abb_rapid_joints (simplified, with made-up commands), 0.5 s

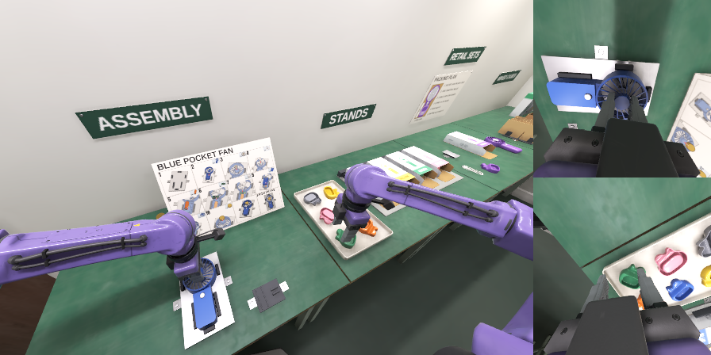R joints 125 74 56 122 -50 -103 -11, 420 -301 102, 0 0 -100, 100 -3 0, 53. L joints 115 50 60 129 -59 -86 -162, 382 151 52, 0 -1 -100, 99 16 0, 27. Torso joints 670. Base. Camera 134 -14 596, 76 -12 -64, -15 -99 0
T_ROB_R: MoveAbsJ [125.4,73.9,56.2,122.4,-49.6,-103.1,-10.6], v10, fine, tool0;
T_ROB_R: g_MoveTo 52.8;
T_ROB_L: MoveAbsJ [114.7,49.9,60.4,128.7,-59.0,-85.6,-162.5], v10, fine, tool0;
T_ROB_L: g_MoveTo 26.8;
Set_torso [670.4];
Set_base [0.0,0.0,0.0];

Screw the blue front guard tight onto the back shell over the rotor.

T_ROB_R: MoveAbsJ [125.4,73.9,56.2,122.3,-49.5,-103.2,-10.6], v10, fine, tool0;
T_ROB_L: MoveAbsJ [114.3,50.1,60.3,128.9,-59.5,-85.5,-163.4], v10, fine, tool0;
T_ROB_L: g_MoveTo 39.8;
